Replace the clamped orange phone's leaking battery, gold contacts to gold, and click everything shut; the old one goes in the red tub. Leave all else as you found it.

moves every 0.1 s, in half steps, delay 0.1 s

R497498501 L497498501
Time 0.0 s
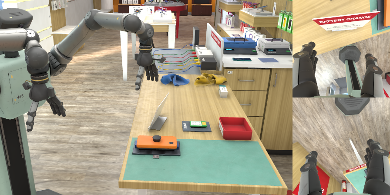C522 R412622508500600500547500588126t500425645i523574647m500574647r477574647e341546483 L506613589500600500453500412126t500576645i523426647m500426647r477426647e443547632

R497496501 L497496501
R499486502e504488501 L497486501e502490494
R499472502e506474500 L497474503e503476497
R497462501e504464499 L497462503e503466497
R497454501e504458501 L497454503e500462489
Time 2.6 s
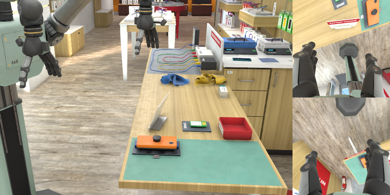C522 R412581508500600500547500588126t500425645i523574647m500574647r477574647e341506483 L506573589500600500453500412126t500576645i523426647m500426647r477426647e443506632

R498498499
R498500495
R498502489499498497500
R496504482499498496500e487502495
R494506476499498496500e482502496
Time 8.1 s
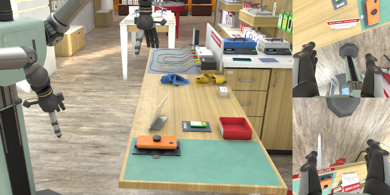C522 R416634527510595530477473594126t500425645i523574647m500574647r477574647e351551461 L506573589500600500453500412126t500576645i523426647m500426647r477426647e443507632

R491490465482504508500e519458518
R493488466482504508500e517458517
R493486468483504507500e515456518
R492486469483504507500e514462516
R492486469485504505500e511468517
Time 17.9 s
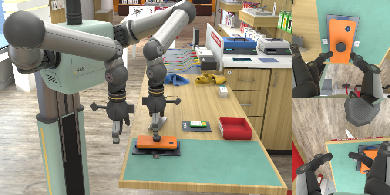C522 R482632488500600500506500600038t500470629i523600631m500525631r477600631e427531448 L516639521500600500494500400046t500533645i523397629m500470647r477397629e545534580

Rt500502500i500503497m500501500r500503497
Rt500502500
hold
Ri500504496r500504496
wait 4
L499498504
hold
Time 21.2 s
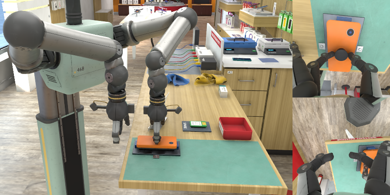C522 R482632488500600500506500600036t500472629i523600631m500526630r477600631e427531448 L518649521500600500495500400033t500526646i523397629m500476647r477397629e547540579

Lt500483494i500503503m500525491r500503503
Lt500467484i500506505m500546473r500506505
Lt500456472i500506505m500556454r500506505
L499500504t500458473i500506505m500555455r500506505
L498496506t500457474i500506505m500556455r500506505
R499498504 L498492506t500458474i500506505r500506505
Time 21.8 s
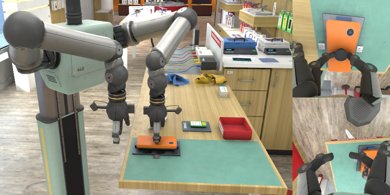C522 R482632488500600500506500600036t500472629i523600631m500526630r477600631e427531448 L517649521500600500495500400027t500523644i523404635m500479646r477404635e547541578

L498488506i500507505r500507505
L498484506
L498480506
L499486504
L500490500t500459475i500502501r500502501
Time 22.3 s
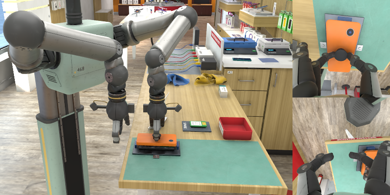C522 R482631488500600500506500600036t500472629i523600631m500526630r477600631e427531448 L517647522500600500494500400026t500523644i523411640m500479646r477411640e547539579

L502482501
L502468501i500502501r500502501
L518460498i500503502r500503502
L544460490e496476516
L570468483e499482515
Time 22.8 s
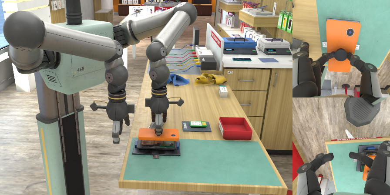C522 R482632488500600500506500600036t500472629i523600631m500526630r477600631e427531448 L522639521500600500495500400026t500523644i523414642m500479645r477414642e546534583

L592478476e501494509
L603490473i500499499r500499499e501502498
L605500474
L602512475
L601524475i500502501m500555456r500502501
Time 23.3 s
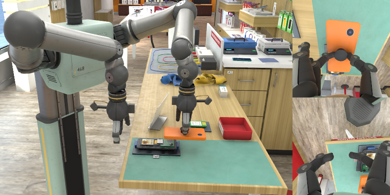C522 R482632488500600500506500600036t500472629i523600631m500526630r477600631e427531448 L550637513499600500495500400026t500523644i523415642m500479645r477415642e547535582

L599534474
L594542474
L585546477i500503501r500503501e495562456
L573544481e495570460
L553540487e492562463
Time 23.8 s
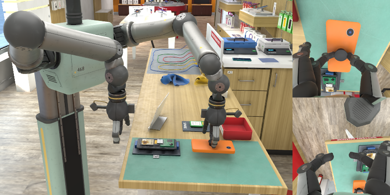C522 R482632488500600500506500600036t500472629i523600631m500526630r477600631e427531448 L575649506499600500494500400026t500523644i523419644m500479645r477419644e545549571

L530532494i500503501r500503501e491546471
L511524498
L502516501
L497510501
hold
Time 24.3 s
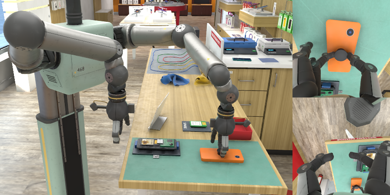C522 R482632488500600500506500600036t500472629i523600631m500526630r477600631e427531448 L579655505500600500495500400026t500523644i523421644m500479645r477421644e544556567

hold
Lt500467483m500546471
Lt500488496m500519494
Lt500501500m500500501
hold
Lm500499501
Lt500500499
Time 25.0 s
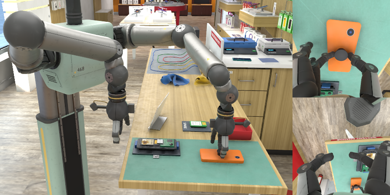C522 R482632488500600500506500600036t500472629i523600631m500526630r477600631e427531448 L579655505500600500495500400031t500526644i523421644m500477646r477421644e544556567

Lt500502500m500498500
Lt500506500i500492496m500493500r500492496
Lt500508500i500484491m500490500r500484491
Lt500509501i500484490m500490501r500484490
Lt500508501i500485490m500491501r500485490
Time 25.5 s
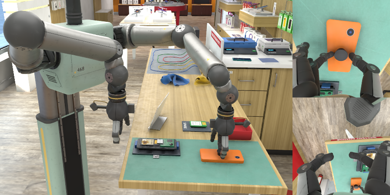C522 R482632488500600500506500600036t500472629i523600631m500526630r477600631e427531448 L579655505500600500495500400043t500532644i523409638m500471646r477409638e544556567

Lt500506501i500490493m500493501r500490493
R501500503 L499500504i500493495m500494501r500493495
R507502509 L498490506t500499500m500501500
R517506519 L498478506t500488498i500501500m500516497r500501500
R532510535 L497462508t500476494i500503503m500534489r500503503
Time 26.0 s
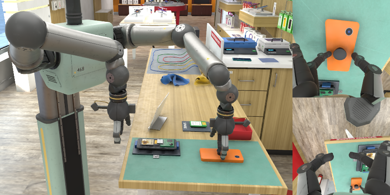C522 R484633490500600500506500600036t500472629i523600631m500526630r477600631e430532449 L579653505500600500495500400046t500534645i523399631m500471646r477399631e545555568

R546514549 L492454516t500467488i500506505m500544479r500506505
R562518558e581508542 L483462541t500505501i500497498m500487503r500497498
R569520567e589510553 L471476564t500515504
R574518571e585512558 L465488581
R574516571499500497500 L460492588
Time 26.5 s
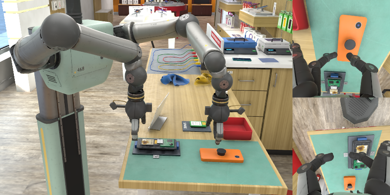C522 R501638505499600500506500600036t500472629i523600631m500526630r477600631e452534461 L574645518500600500495500400037t500528644i523398630m500474646r477398630e551546584

R571516568 L457494591
R566520564 L456492588
R554530551 L459492579
R537538534 L466492564
R517536517 L476492544
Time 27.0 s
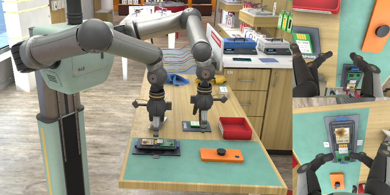C522 R519646521500600500506500600036t500472629i523600631m500526630r477600631e469541476 L563644541500600500495500400046t500532645i523398629m500469646r477398629e556543608

R503528503 L482494527
R496514499 L489496513
hold
hold
hold
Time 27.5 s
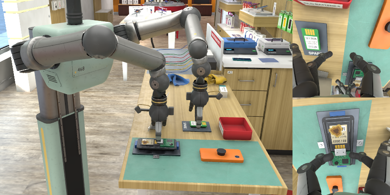C522 R519649522500600500506500600036t500472629i523600631m500526630r477600631e470544477 L562643544500600500495500400046t500532645i523398629m500469646r477398629e556543612

hold
R496500499 L496498501
R497498497 L494498498
hold
R496498499
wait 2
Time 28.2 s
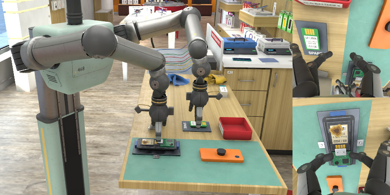C522 R519649521500600500506500600036t500472629i523600631m500526630r477600631e470544477 L561643544500600500495500400046t500532645i523398629m500469646r477398629e556543611

hold
Lt500507502i500504503m500494502r500504503
Lt500521504i500513509m500481503r500513509
Lt500534502i500522514m500466502r500522514
Lt500533499i500523513m500465499r500523513
Lt500527496i500517509m500477497r500517509
Lm500487497
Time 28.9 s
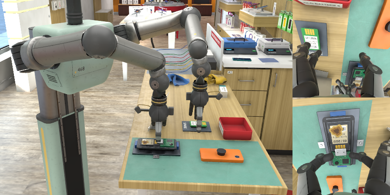C522 R519649521500600500506500600036t500472629i523600631m500526630r477600631e470544477 L561643544500600500495500400118t500567647i523422645m500432648r477422645e556543611

hold
hold
Lm500499500
hold
R496504499
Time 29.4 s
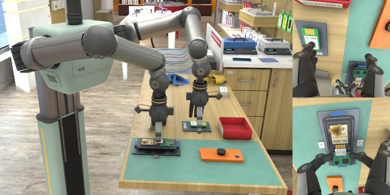C522 R519649521500600500506500600036t500472629i523600631m500526630r477600631e470544477 L561643544500600500495500400126t500575645i523426646m500426647r477426646e556543611

R496508499
R496512499
R496516499500502500500
R496516499
R498512499
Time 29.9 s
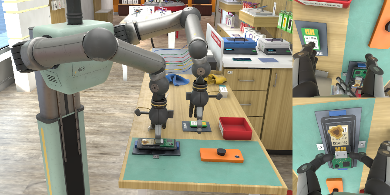C522 R519653521500600500507500600036t500472629i523600631m500526630r477600631e471547477 L562643544500600500495500400126t500576644i523426646m500426647r477426646e556543611

R497508501e503502503
R496506501
hold
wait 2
Rt500504500i500503498m500497500r500503498 Lt500495500i500504500m500504500r500504500
Rt500505500m500495500 L497500501t500492500i500507500m500507500r500507500
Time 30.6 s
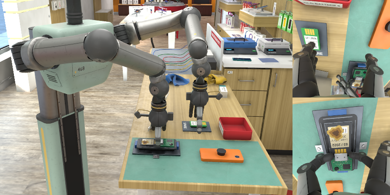C522 R519655521500600500507500600036t500473629i523600631m500526630r477600631e471547477 L561643544500600500495500400126t500576645i523426646m500426647r477426646e556543611

Lt500490500i500510500m500510500r500510500
Rt500503500m500495500 Lt500489500i500510500m500510500r500510500
Rt500498500m500495500 Lt500491500i500510500m500510500r500510500
R497498501t500501499m500495498 Lt500492500i500511500m500510500r500511500
Rt500502498i500498502r500498502 Lt500494500i500511500m500511500r500511500
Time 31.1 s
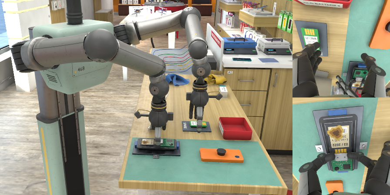C522 R519655521500600500507500600027t500475629i523602629m500520631r477602629e471547477 L562643544500600500495500400103t500561645i523441647m500441647r477441647e556543612

R498496499t500504498i500496503m500495498r500496503 Lt500494500i500511500m500511500r500511500
Ri500496504r500496504 Lt500494500i500511500m500511500r500511500
Rt500504499 Lt500493500i500512500m500511500r500512500
Rt500505498i500498502m500494498r500498502 Lt500492500i500512500m500511500r500512500
Ri500499501m500493497r500499501 Lt500491500i500512500m500511500r500512500
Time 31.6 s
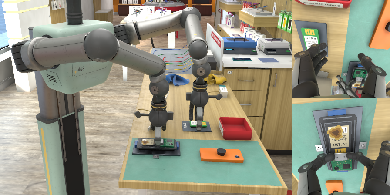C522 R519654521500600500507500600025t500476629i523599632m500520630r477599632e471547477 L562643544500600500495500400078t500553645i523458647m500457647r477458647e556543612

R496496499t500506498m500492497 Lt500490500i500511500m500512500r500511500
Rm500491496 Lt500490500i500505500m500506500r500505500
Rt500507497m500490496 Lt500490500i500505500m500505500r500505500
Rm500488495 L496498499t500490500i500504500m500504500r500504500
Rt500508496m500487494 Lt500489500
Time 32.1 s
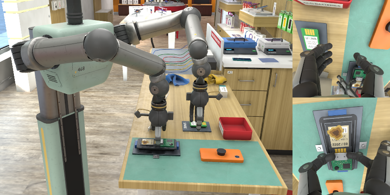C522 R519654521500600500507500600025t500477629i523598633m500520631r477598633e471547477 L562643544500600500495500400054t500540645i523469647m500469647r477469647e556543611

R498496499 Lt500495499i500503499m500504499r500503499
Rt500509495i500499501m500486493r500499501 Lt500482495i500510497m500511497r500510497
Lt500498500i500500499m500501500r500500499
R498494499t500510495m500484492 Lt500496499i500501500m500501500r500501500
Lt500503501i500495501m500495501r500495501
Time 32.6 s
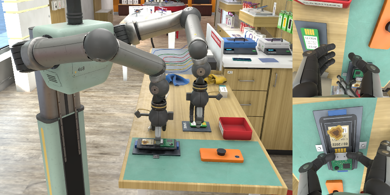C522 R519654521500600500507500600025t500477629i523597634m500520631r477597634e471547477 L562643544500600500495500400034t500527644i523476645m500476646r477476645e556543611

Rt500512494m500482490 Lt500502501i500497501r500497501
hold
R498494499t500513493i500499501m500480489r500499501
hold
R497492501t500514492m500479487
hold
Rt500515491i500499501m500477486r500499501
hold
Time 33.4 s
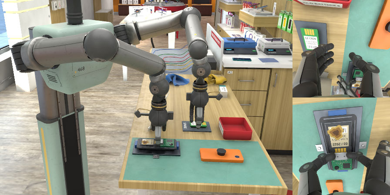C522 R519654521500600500507500600024t500477630i523596635m500519632r477596635e471547477 L562643544500600500495500400040t500530645i523472646m500472646r477472646e556543611

R498492499t500516491m500476485
hold
R498492499t500517490i500499501m500475483r500499501
R498490499
Rt500517488m500473481
hold
Rt500518488i500499501m500472480r500499501
hold
R497488501t500519487m500471478
hold
Rt500520486i500499501m500470477r500499501
R494500498
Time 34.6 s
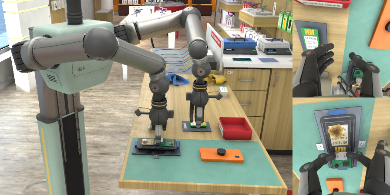C522 R519652521500600500507500600024t500477631i523594637m500520632r477594637e471546477 L561643544500600500495500400040t500530645i523472646m500472646r477472646e556543611

Rt500521485m500469476
hold
R496498501t500522485i500499500m500468475r500499500
hold
R497496501t500523484i500499501m500467474r500499501
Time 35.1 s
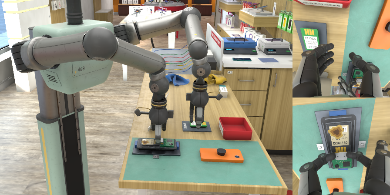C522 R519652521500600500507500600024t500478631i523591638m500520632r477591638e470546477 L562644544500600500495500400040t500530645i523472646m500472646r477472646e556543611

Rt500523483i500495503m500466473r500495503
hold
R496498499t500524482i500499500m500465471r500499500
R496496499
hold
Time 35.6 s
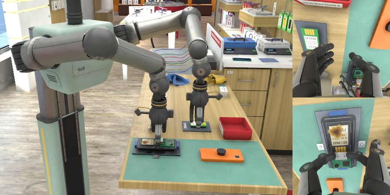C522 R519652521500600500507500600024t500478631i523585643m500520632r477585643e470545477 L562644544500600500495500400040t500530645i523472646m500472646r477472646e556543611

Rt500525481i500506496m500464469r500506496
hold
hold
R496486499t500524482i500503498m500466473r500503498
R498472495500496500500t500520485i500501499m500470478r500501499
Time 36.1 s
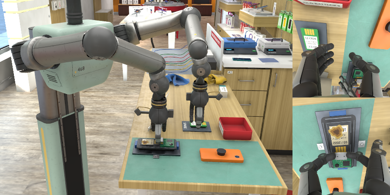C522 R519651521500600500507500600024t500477631i523587641m500519632r477587641e470545477 L562644544500600500495500400040t500530645i523472646m500472646r477472646e556543611

R499462480500478500500t500517488i500500499m500474483r500500499
R498460463500460500500t500514491m500480488
R497464454502448501500t500510493m500485492e475462487
R497472448502442501500t500508494m500487493e475464487
R500480447500438500500t500507495i500505497m500489494r500505497e479472488
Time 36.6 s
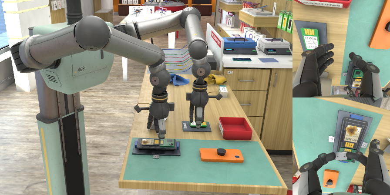C522 R519641511500600500469499595025t500477630i523583644m500519632r477583644e464535473 L561643544500600500495500400040t500530645i523472646m500472646r477472646e556543611

R500486447500438500500m500490495e482478491 L496498501
R498494446500438500500t500506496i500506496m500491495r500506496e484482492 L486498497
R499502444500438500500t500506497 L472496490
R498510446500438500500m500491496 L451496478
R500516447500438500500t500505497m500492496 L430496471e496492464
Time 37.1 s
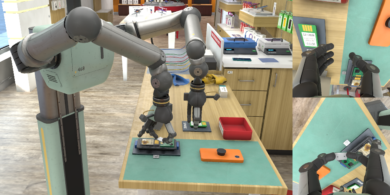C522 R520641496500600500421500561025t500477630i523585643m500520632r477585643e459531471 L556643541500600500495500400040t500530645i523472646m500472646r477472646e556543609

R499522449501438498500e498512489 L413494464e492490452
R498526453501438498500i500505497r500505497e496532475 L404490459e490492445
R498532453500444500500e499540474 L400488458e488494438
R499534455500452500500i500505497r500505497e501538479 L399488457e485494435
R498530470500470500500t500505498e502534484 L400488458e480496431
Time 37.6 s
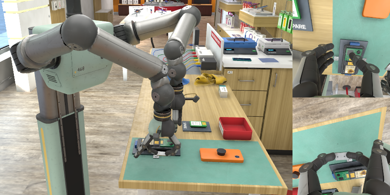C522 R520649483500600501401500512025t500477630i523588640m500520632r477588640e458537465 L531641530500600500495500400040t500530645i523472646m500472646r477472646e553540594

R497524484498488499500i500502498r500502498e502530488 L403490461e476496430
R498512495 L416500468e478500437
L433512474
L459522485
L483526494
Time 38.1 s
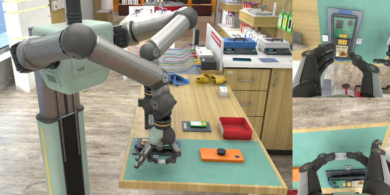C522 R520653480500600500400500506025t500477630i523586642m500519632r477586642e458541464 L511643522501600500495500400040t500530645i523472646m500472646r477472646e547541578

L496522499
R499498502500498500500 L499516502
hold
hold
L497498501
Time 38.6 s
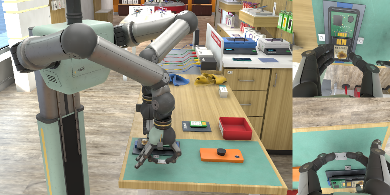C522 R520653480500600500400500506025t500477630i523586642m500519632r477586642e458541464 L510647521500600500495500400040t500530645i523472646m500472646r477472646e547543576

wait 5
R499500504
hold
R499498502
hold
hold
L499504502
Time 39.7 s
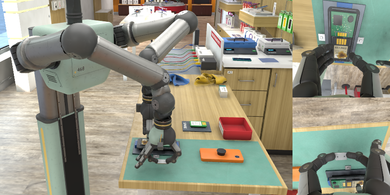C522 R520653481500600500400500506025t500477630i523586642m500519632r477586642e458541464 L510647521500600500495500400040t500530645i523472646m500472646r477472646e547543576

L499508504
L499512504
L499514504500502500500
L499514504
L499512504
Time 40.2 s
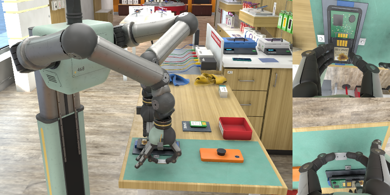C522 R520653481500600500400500506025t500477630i523586642m500519632r477586642e458541464 L511650522500600500494500400040t500530645i523472646m500472646r477472646e547546576

L497508501
L497506501
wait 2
Lt500498500i500501500m500501500r500501500
Lt500495500i500504500m500505500r500504500
hold
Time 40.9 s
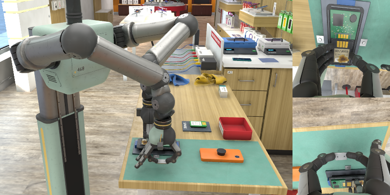C522 R520653481500600500400500506025t500477630i523586642m500519632r477586642e458541464 L511652522500600500494500400040t500530645i523472646m500472646r477472646e548547576

Lt500495500i500504500r500504500
Lt500495500i500505500m500505500r500505500
Lt500495500m500505500
Lt500495500i500505500m500505500r500501500
Lt500496498i500502499m500502499r500502499
Lt500488496i500506498m500506498r500506498
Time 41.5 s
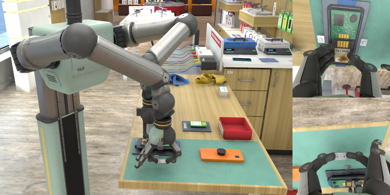C522 R520653481500600500400500506025t500477630i523586642m500519632r477586642e458541464 L511651522500600500494500400032t500525645i523475646m500475647r477475646e548546576

Lt500480492i500510497m500511497r500511497
Lt500478491i500512497m500512497r500512497
hold
L498502499
L498500499
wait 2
L497498501
L497496501
L498494499
L498492499
L497490501
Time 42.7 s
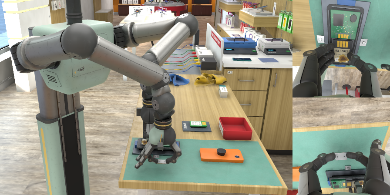C522 R520653481500600500400500506025t500477630i523586642m500519632r477586642e458541464 L511651522500600501494501400032t500524645i523475647m500475647r477475647e547546576

L497488501
L499486502
L509484505
L520478509
L543472517
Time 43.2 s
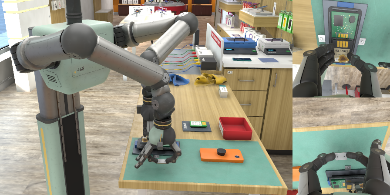C522 R520653481500600500400500506025t500477630i523586642m500519632r477586642e458541464 L512648523500600500494500400032t500524645i523475647m500475647r477475647e548544579

L564470523
L581470529
L590470532e516480567
L596470535e511482564
L596472535e509488558
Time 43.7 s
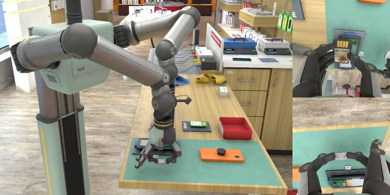C522 R520653481500600500400500506025t500477630i523586642m500519632r477586642e458541464 L533640530500600500494500400032t500524645i523475647m500475647r477475647e553539596

L594478534e507494551
L597480533e505496544
L594486534e504498537
L596488535
L596494535
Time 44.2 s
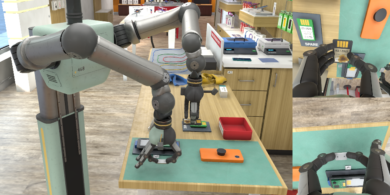C522 R520653481500600500400500506025t500477630i523586642m500519632r477586642e458541464 L560635539499600500494500400032t500524645i523475647m500475647r477475647e554538609

L597498533
L597504533
L596508535
L596510535
L594512534
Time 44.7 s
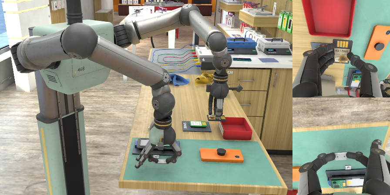C522 R520653481500600500400500506025t500477630i523586642m500519632r477586642e458541464 L587636549499600500494500400032t500524645i523475647m500475647r477475647e555541611

L582512527
L567514522
L541514515
L518514509
L503506503
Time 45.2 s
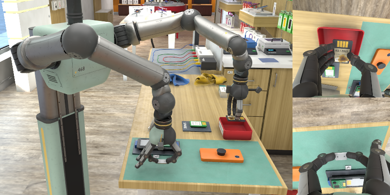C522 R520653481500600500400500506025t500477630i523586642m500519632r477586642e458541464 L606641555499600500494500400032t500524645i523475647m500475647r477475647e556545606

hold
Rt500504498m500492495
hold
hold
hold
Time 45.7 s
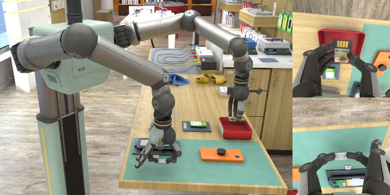C522 R520653481500600500400500506025t500476630i523586642m500519631r477586642e458541464 L606641555500600500494500400032t500524645i523475647m500475647r477475647e556545606

L496506501498498499500
L495516502
L492530504501498498500
L493540502e508540496
L496544501
